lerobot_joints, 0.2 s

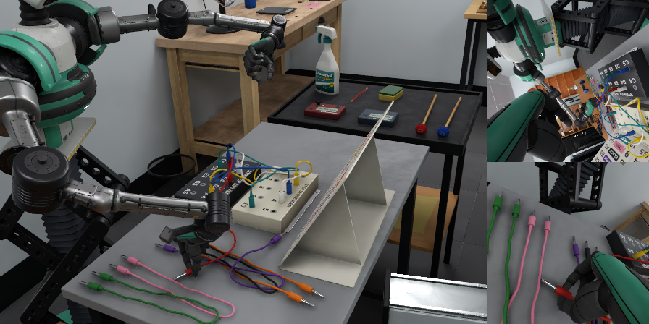R joints 49 58 -65 74 106 -89 -115, 387 -337 814, -5 -3 -100, -56 83 0, 2, tips 15 34 124, 16 58 124, 7 44 66, -9 40 58, -21 40 53. L joints 95 30 -120 30 0 110 -5, 562 202 1074, 26 -86 -43, 95 30 -1, 8, tips 15 -30 124, 15 -63 125, 6 -43 74, -10 -40 66, -22 -39 59. Torso joints 314. Base. Camera 580 -1249 1550, -6 89 -46, 100 3 -7
{"right_j1.pos": 49.4, "right_j2.pos": 58.4, "right_j3.pos": -65.1, "right_j4.pos": 74.3, "right_j5.pos": 105.8, "right_j6.pos": -89.0, "right_j7.pos": -115.4, "right_grip.pos": 2, "right_thumb_x.pos": 15.2, "right_thumb_y.pos": 34.4, "right_thumb_z.pos": 123.8, "right_index_x.pos": 15.9, "right_index_y.pos": 58.2, "right_index_z.pos": 124.4, "right_middle_x.pos": 6.7, "right_middle_y.pos": 43.8, "right_middle_z.pos": 65.6, "right_ring_x.pos": -9.4, "right_ring_y.pos": 39.9, "right_ring_z.pos": 58.1, "right_little_x.pos": -21.4, "right_little_y.pos": 40.4, "right_little_z.pos": 52.9, "left_j1.pos": 95.3, "left_j2.pos": 30.3, "left_j3.pos": -120.4, "left_j4.pos": 29.7, "left_j5.pos": 0.3, "left_j6.pos": 109.9, "left_j7.pos": -5.5, "left_grip.pos": 9, "left_thumb_x.pos": 15.3, "left_thumb_y.pos": -29.9, "left_thumb_z.pos": 124.1, "left_index_x.pos": 15.2, "left_index_y.pos": -63.3, "left_index_z.pos": 125.4, "left_middle_x.pos": 6.3, "left_middle_y.pos": -43.3, "left_middle_z.pos": 74.1, "left_ring_x.pos": -9.9, "left_ring_y.pos": -40.4, "left_ring_z.pos": 65.8, "left_little_x.pos": -21.5, "left_little_y.pos": -38.8, "left_little_z.pos": 59.4, "t1.pos": 313.8, "forward.pos": 0.0, "left.pos": 0.0, "turn_left.pos": 0.0}

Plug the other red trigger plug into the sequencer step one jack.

{"right_j1.pos": 48.8, "right_j2.pos": 60.1, "right_j3.pos": -64.1, "right_j4.pos": 76.3, "right_j5.pos": 107.1, "right_j6.pos": -87.6, "right_j7.pos": -112.3, "right_grip.pos": 0, "right_thumb_x.pos": 16.4, "right_thumb_y.pos": 46.1, "right_thumb_z.pos": 120.3, "right_index_x.pos": 17.6, "right_index_y.pos": 47.9, "right_index_z.pos": 120.5, "right_middle_x.pos": 6.7, "right_middle_y.pos": 43.8, "right_middle_z.pos": 63.3, "right_ring_x.pos": -10.4, "right_ring_y.pos": 40.9, "right_ring_z.pos": 56.4, "right_little_x.pos": -21.4, "right_little_y.pos": 41.3, "right_little_z.pos": 51.3, "left_j1.pos": 95.5, "left_j2.pos": 30.5, "left_j3.pos": -120.5, "left_j4.pos": 30.3, "left_j5.pos": 0.2, "left_j6.pos": 109.6, "left_j7.pos": -5.5, "left_grip.pos": 9, "left_thumb_x.pos": 15.1, "left_thumb_y.pos": -29.4, "left_thumb_z.pos": 124.5, "left_index_x.pos": 15.2, "left_index_y.pos": -63.1, "left_index_z.pos": 125.9, "left_middle_x.pos": 6.2, "left_middle_y.pos": -43.4, "left_middle_z.pos": 74.0, "left_ring_x.pos": -9.9, "left_ring_y.pos": -40.3, "left_ring_z.pos": 65.2, "left_little_x.pos": -21.0, "left_little_y.pos": -39.5, "left_little_z.pos": 58.8, "t1.pos": 313.8, "forward.pos": 0.1, "left.pos": 0.1, "turn_left.pos": 0.0}
